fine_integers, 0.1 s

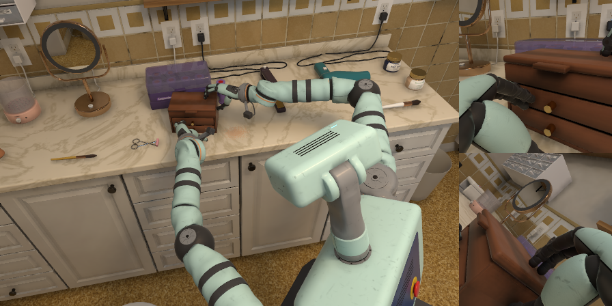R 721 -347 98, 63 12 -77, 75 15 64, 45, tips 12 11 104, 17 68 105, 3 69 105. L 724 -238 44, 12 -76 -64, -97 5 -24, 81, tips 13 10 103, 17 -88 104, 3 -90 105. Camera 111 407 808, 42 -57 -70, -83 -56 -3
72140,-34684,9787,16505,20181,7260,4453,1248,1111,10440,1696,6779,10521,272,6868,10523,72417,-23755,4446,16202,-19112,10038,8060,1270,1032,10331,1663,-8817,10424,339,-8950,10525

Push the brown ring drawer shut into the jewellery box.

71947,-34842,9759,16557,20256,7212,4758,1348,611,10440,1696,7279,10621,473,6768,10523,72174,-23589,4332,16157,-19151,9945,8060,1268,1025,10334,1865,-8995,10358,338,-8945,10527
